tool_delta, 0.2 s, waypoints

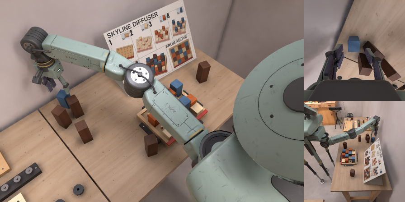R -381 768 620, 0 100 0, 95 -1 -32, 63. Base. Camera 1749, 0 81 59, 100 0 0

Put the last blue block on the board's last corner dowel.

R501498503501500500500 B500500500
